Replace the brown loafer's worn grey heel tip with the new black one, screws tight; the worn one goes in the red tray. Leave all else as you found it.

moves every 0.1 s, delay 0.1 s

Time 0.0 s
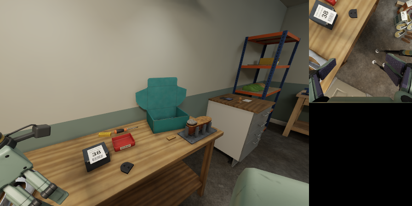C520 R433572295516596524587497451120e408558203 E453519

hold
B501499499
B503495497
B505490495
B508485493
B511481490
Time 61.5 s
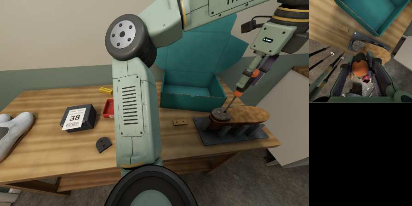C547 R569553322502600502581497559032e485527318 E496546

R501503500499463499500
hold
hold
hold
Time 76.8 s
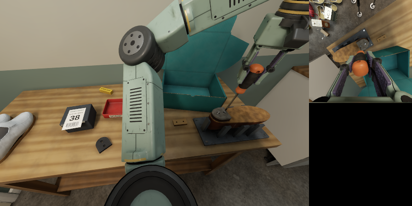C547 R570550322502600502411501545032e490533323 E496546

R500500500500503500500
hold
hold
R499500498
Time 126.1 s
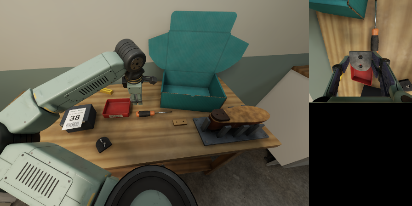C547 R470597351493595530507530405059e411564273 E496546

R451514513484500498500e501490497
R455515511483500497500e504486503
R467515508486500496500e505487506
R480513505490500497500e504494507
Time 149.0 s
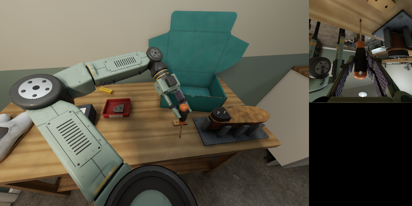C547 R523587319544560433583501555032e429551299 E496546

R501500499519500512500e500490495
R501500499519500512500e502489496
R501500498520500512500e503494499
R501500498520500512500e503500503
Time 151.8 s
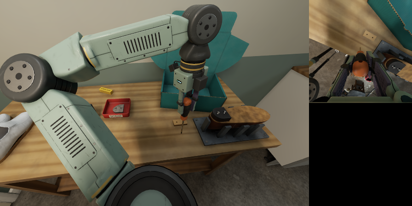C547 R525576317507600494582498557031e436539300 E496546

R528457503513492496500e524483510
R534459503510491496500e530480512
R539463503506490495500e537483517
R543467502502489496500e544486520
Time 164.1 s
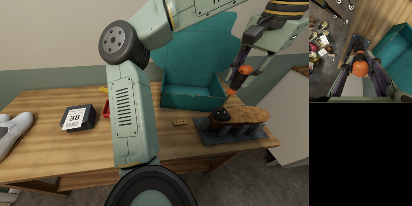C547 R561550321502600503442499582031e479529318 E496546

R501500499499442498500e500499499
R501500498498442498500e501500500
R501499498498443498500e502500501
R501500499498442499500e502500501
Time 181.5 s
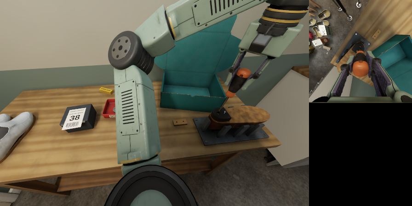C547 R562553321502600502448499586031e482536324 E496546

R501503501501536500500
hold
hold
hold
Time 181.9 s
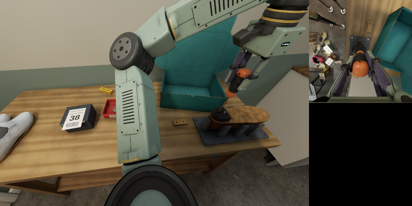C547 R562553321502600503477498597031e482537324 E496546

R500498501500498500500e497495497
R500494500500492499500e496490493
R500494499499474499500e493484489
R499497499499456499500e490479484
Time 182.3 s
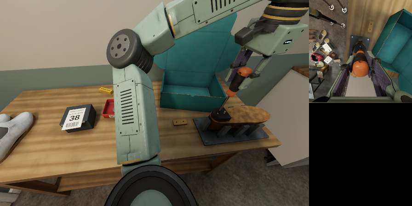C547 R562551321502600502462499592031e481533321 E496546

R499499499499448499500
R499500499499448498500e493489490
R500499499499448498500e498498498
R499500499499447498500e500501501
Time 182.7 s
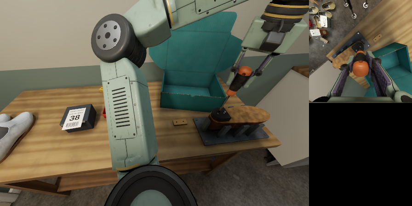C547 R562551321502600503412501547031e478527317 E496546

R499500498499447499500e500500500
R499500499499448499500e500500500
R500500499499448499500e500500500
R500500499499446498500e500500500
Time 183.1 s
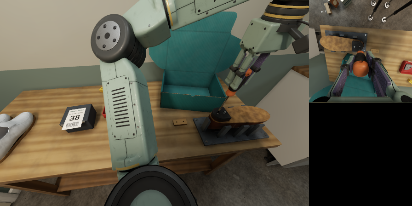C547 R561551320502600503404503472031e478527317 E496546

R500500499499447498500e500500500
R500499500499447498500e500501501
R501499500498447498500e501500501
R501500500498447499500e501500500
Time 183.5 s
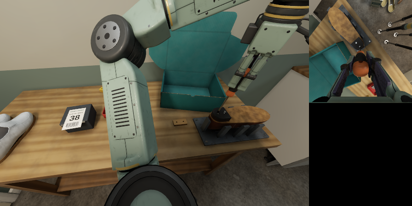C547 R561551320502600502461503408031e478527317 E496546

R501500501499447499500e501500500
R501500501499449499500e501500500
R500500501499464499500e500500500
R500500500500480499500e500500500
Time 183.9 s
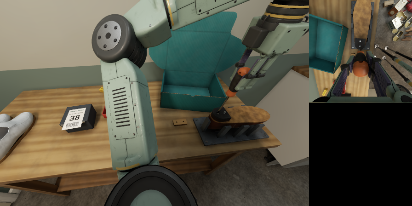C547 R562551320502600502528501404031e478527317 E496546

R500499500500491500500
hold
R500500500
hold
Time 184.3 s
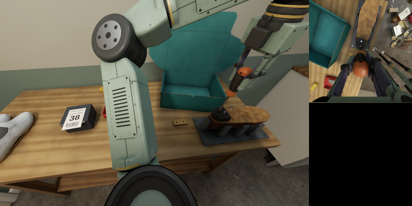C547 R562551320502600502535502406031e478527317 E496546

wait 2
R502500502
R504501503
R503505502500503500500
R501508500501507500500
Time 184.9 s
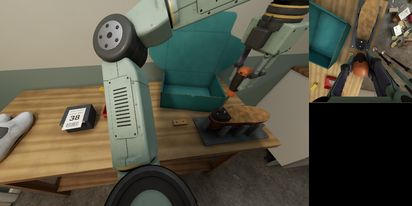C547 R563551321502600502535501406031e479527317 E496546

R500506500501515500500
R500503500501522500500
R500503501500527501500
R500503501501528501500
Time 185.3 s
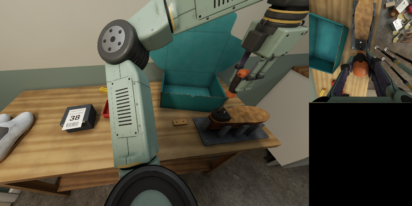C547 R563553321502600503516502401031e480530320 E496546

R500503501501527501500
R500503500501528501500
R500503501501527500500e503510507
R500503500501528500500e501505503
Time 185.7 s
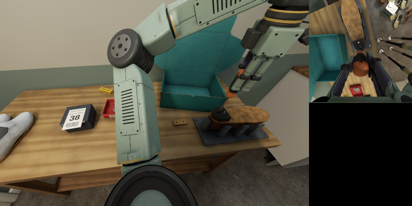C547 R563553321502600502471503404031e483536324 E496546

R500503501501527501500e499502501
R500503501501528501500e499501500
R500503501501528501500e498501500
R500503500501527500500e498501500
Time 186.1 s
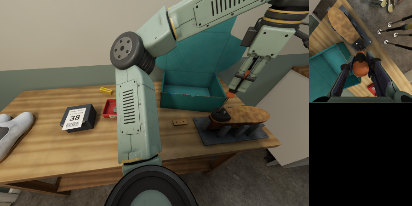C547 R563553321502600502439503421031e483536324 E496546

R500503501501527500500e498502501
R500503501501528500500e498502501
R500503501501528501500e497501500
R500503501501527500500e498501500
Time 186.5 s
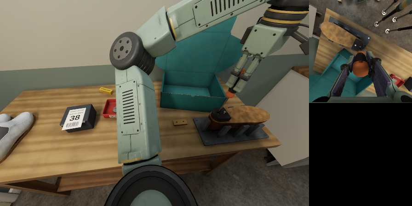C547 R562553321502600502411503454031e483536324 E496546

R500500501500492500500e500501501
hold
hold
hold
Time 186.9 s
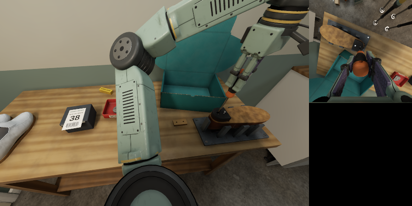C547 R562553321502600502412502452031e483537324 E496546

R500500500
R500501500
R500504500
R500506500500508500500e498503501
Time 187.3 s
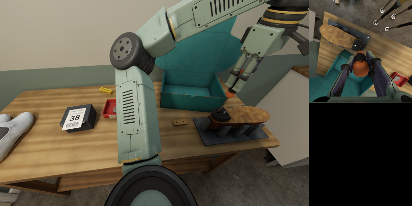C547 R562553321502600502412503452031e483537324 E496546

R500506500500526501500e498503501
R500506501500534501500e499503501
R500506501500523501500e499503501
hold
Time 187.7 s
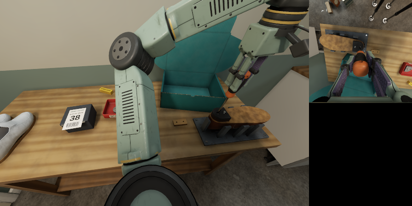C547 R562553321502600502402503482031e482536324 E496546

hold
R501503501499496500500
R501500501499491500500
R500498501499492500500
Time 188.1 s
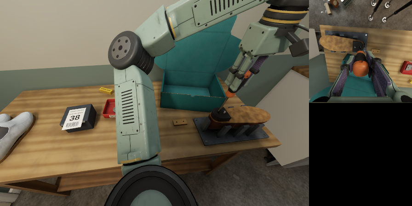C547 R562553321502600502402502480031e482536324 E496546

R500495500
R500492500
R500492500501497500500
R502493500500481499500
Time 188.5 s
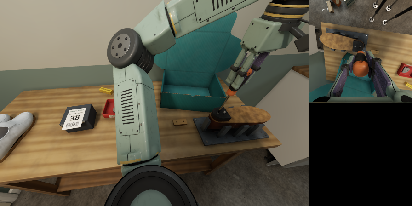C547 R562550321502600502404502473031e482533322 E496546

R503494499499462499500
R504495499499451499500e496481486
R504496500500448499500e500490493
R504498500499447498500e503498499
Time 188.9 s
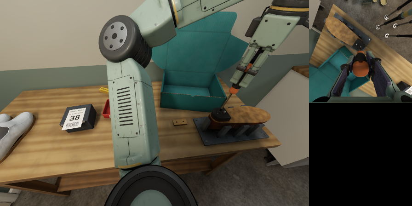C547 R563548321502600502431503427031e481528318 E496546

R504499500499445498500e504501501
R504499500499446498500e504501501
R505499500499445498500e505500501
R505500500499446498500e505500501
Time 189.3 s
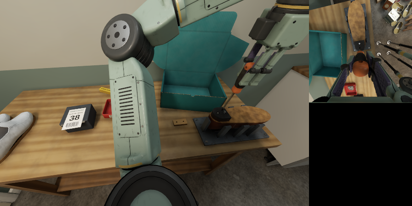C547 R565548321503600503505502400031e483527318 E496546

R504500499499446499500e505500501
R504500499499445498500e504500501
R504500499499447498500e504500501
R504500500498446498500e504500501
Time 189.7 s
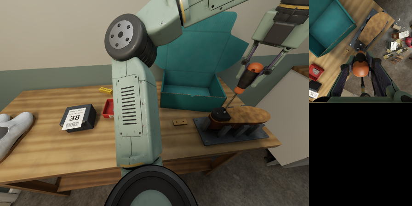C547 R567548320503600503575500434031e484527318 E496546

R504500500498446498500e505500501
R504500500499446498500e504500501
R504500500499446498500e505500501
R505500499499447498500e505500501
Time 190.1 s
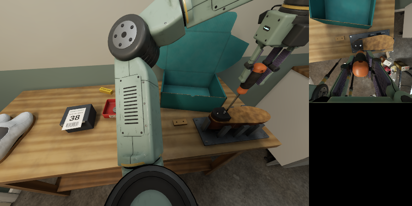C547 R569548320503600503600497508031e486527318 E496546

R505500499498447498500e505500501
R504500500498449498500e504500500
R503500500499455498500e503500500
R502499500499474499500
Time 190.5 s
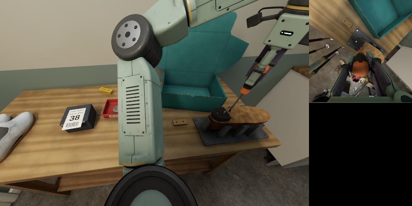C547 R571548320503600503567495574031e488527319 E496546

R501499499500490500500
R500500500500498500500
hold
hold
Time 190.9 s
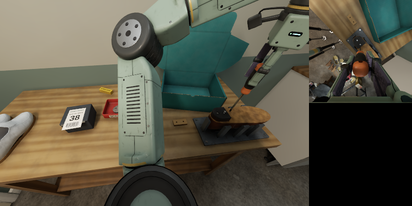C547 R571548320503600504554495584031e488527318 E496546

hold
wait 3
R495502504499489500500e496502501
R491504508499480500500e492502501
R492506507499484500500e492502501
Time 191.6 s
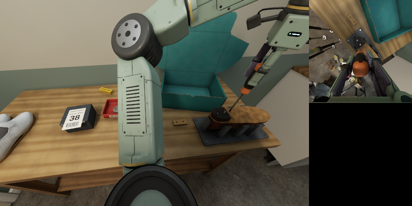C547 R570548321503600503549496587031e487527319 E496546

R497506502
R500506500
R500505500
R500503500
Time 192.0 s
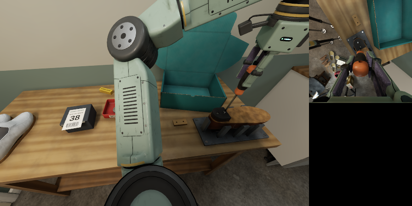C547 R568551322502600503536496593031e485528319 E496546

hold
hold
R501503501500524501500
R502503501501549502500
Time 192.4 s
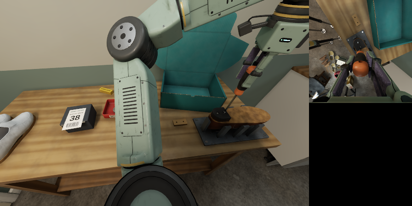C547 R568551322503600503536496593031e485528319 E496546

R502503501501558502500
R502503500501559502500e507513508
R502503499501561502500e503505503
R502503499501561502500e501502501
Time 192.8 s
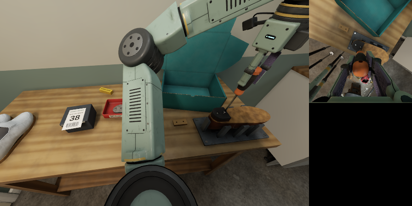C547 R569551322502600503595497531031e489534324 E496546

R501503499501559502500e500502501
R500503499501560502500e500502501
R500503499501560502500e499501501
R500503499501561502500e500501501
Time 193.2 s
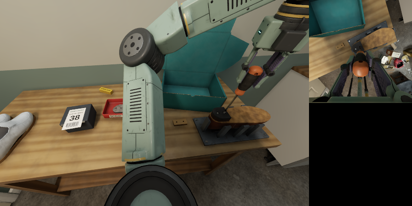C547 R570551322503600504590499457031e489534324 E496546

R500503499501561503500e500501501
R499503499501560503500e500502501
R498503499501560503500e499501500
R498503500501560503500e498501500
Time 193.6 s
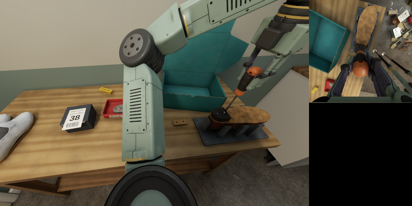C547 R569551321503600503524502403031e489535324 E496546

R498503501501561503500e499500500
R498503501501559503500e499501500
R499503501502559503500e500501500
R499503502502560503500e500500500
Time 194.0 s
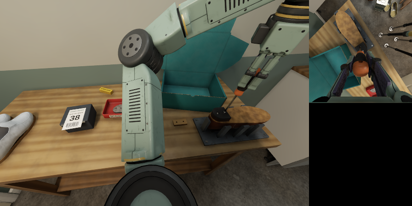C547 R569551321503600502441504419031e488535324 E496546

R499503502502560503500e499500500
R499503502502561502500e499500500
R500503502502560502500e499500500
R501503502502561502500e500500500
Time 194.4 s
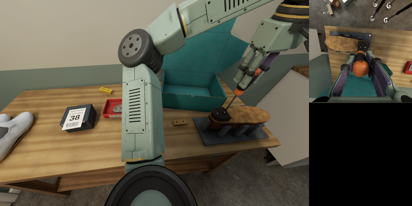C547 R568551322503600502400503493031e488535324 E496546

R501503502503561502500e500500500
R501503502503560501500e499501500
R501503502502559501500e499501501
R502503501502555501500e499501501
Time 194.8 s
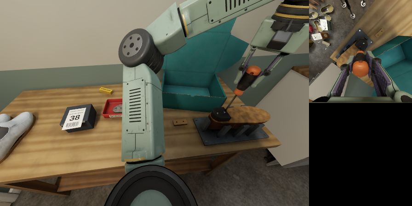C547 R569551322502600502439499579031e489535324 E496546

R502503501501537501500
R501503501501515500500
hold
hold
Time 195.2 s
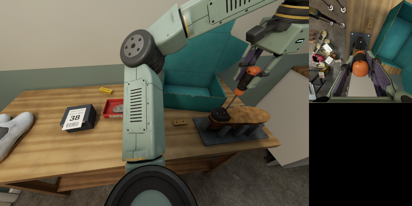C547 R569552322501600503477498597031e490535324 E496546

R500498500500497499500e496495496
R499494500500491499500e494490493
R498494500500472499500e491484489
R498497499499454499500e489480486
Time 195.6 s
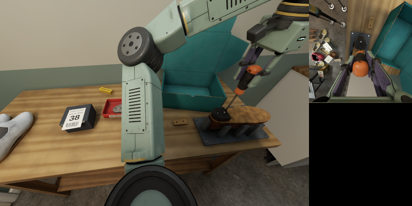C547 R568550322502600502472498596031e488533323 E496546

R499499499499445498500e491485489
R500499500499442498500e496494495
R500500499498442498500e499499499
R500500498498443498500e500500500
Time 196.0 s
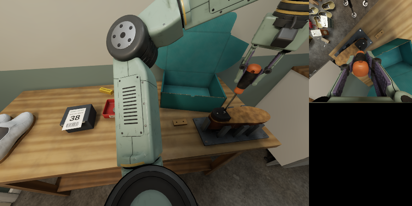C547 R568550322502600503414500550031e485527318 E496546

R500500498499443498500e500500500
R500500498499443498500e501500500
R500500499498442498500e501500500
R501499499498441498500e502500500
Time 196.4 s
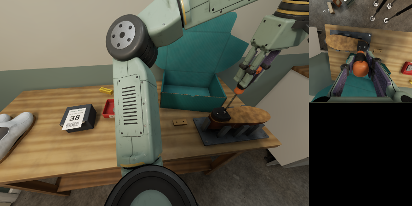C547 R568550321503600503405503469031e485527318 E496546

R501499499498442499500e502500500
R501500498499442499500e502500501
R501500498499441498500e501500501
R501500499499443498500e501500500
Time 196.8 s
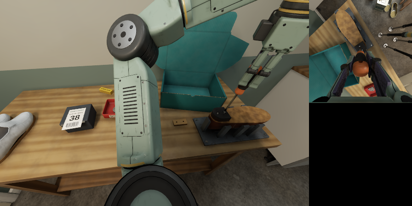C547 R568550321502600503463503407031e485527318 E496546

R501500500498443498500e502500500
R501500500498441498500e502500500
R501500500499442499500e502500500
R501500500499442499500e502500500
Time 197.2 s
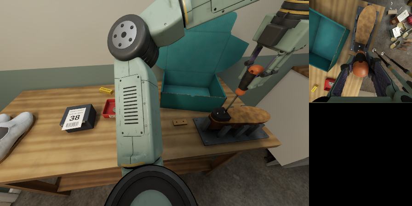C547 R569550320503600503545501411031e486527318 E496546

R501500500499442498500e501500500
R500500500499443498500e500500501
R500499501498442498500e500500501
R500499501498445498500e500500500
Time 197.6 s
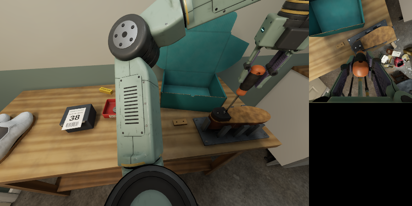C547 R569550320502600503599498486031e486527319 E496546

R500500501499461499500e500500500
R500500500500479500500
R500500500500491500500
hold
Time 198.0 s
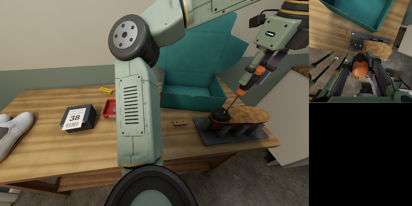C547 R569550321502600503594497533031e486527318 E496546

hold
hold
R500500503e502504503
R500501506
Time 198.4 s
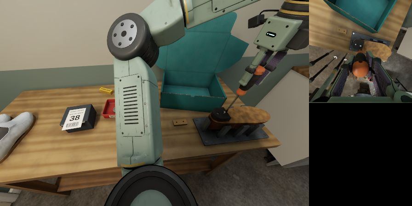C547 R569550321502600503593497536031e486527318 E496546

R500505505500503500500
R500508501500509500500
R501506499501528501500
R502503499501548502500
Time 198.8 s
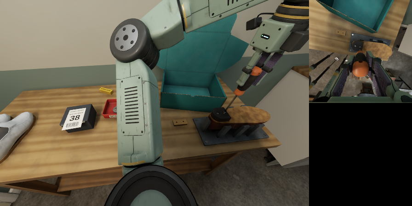C547 R569552322503600503599497517031e487531321 E496546

R502503499501557502500e510518512
R501503499501559502500e505511507
R500503499501560501500e500505503
R500503499501560502500e499502501
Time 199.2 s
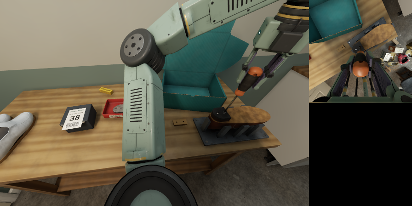C547 R570552322502600504584500446031e490535324 E496546

R500503499501561502500e499501500
R500503499501559502500e499502501
R499503499501559502500e499502501
R499503499501559502500e499501501
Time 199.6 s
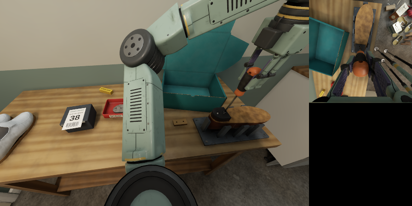C547 R570552321503600503502503400031e489535324 E496546

R499503500501560502500e498501500
R499503500501559502500e499501500
R499503500501560502500e499501501
R499503500501559502500e498501501
